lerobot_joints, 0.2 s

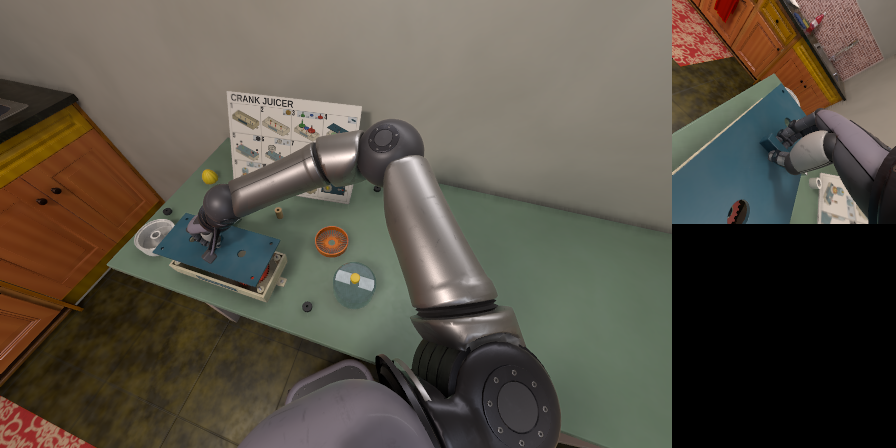R joints 108 13 61 94 -99 -32 40, 503 138 131, 2 2 -100, 64 77 2, 6, tips 12 29 104, 18 48 105, 4 48 105, -8 36 47. Torso joints 834. Base. Head -22 55. Camera 119 -28 635, 53 -21 -82, -37 -93 0
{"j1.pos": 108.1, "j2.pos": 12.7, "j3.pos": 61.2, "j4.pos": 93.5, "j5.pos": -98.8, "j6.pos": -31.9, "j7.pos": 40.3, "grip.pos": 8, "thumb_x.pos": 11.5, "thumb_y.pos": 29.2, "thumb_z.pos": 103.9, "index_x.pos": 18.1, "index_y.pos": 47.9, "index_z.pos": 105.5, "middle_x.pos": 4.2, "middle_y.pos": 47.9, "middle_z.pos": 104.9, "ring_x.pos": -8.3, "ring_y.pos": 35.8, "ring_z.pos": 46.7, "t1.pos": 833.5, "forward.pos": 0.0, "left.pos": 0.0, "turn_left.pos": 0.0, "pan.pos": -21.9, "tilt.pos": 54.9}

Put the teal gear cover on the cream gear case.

{"j1.pos": 107.6, "j2.pos": 12.6, "j3.pos": 60.6, "j4.pos": 93.9, "j5.pos": -100.9, "j6.pos": -31.1, "j7.pos": 42.0, "grip.pos": 0, "thumb_x.pos": 13.9, "thumb_y.pos": 55.3, "thumb_z.pos": 91.9, "index_x.pos": 17.4, "index_y.pos": 33.4, "index_z.pos": 99.1, "middle_x.pos": 4.2, "middle_y.pos": 36.0, "middle_z.pos": 98.5, "ring_x.pos": -8.3, "ring_y.pos": 35.3, "ring_z.pos": 47.1, "t1.pos": 833.6, "forward.pos": 0.0, "left.pos": 0.1, "turn_left.pos": 0.0, "pan.pos": -21.8, "tilt.pos": 54.8}
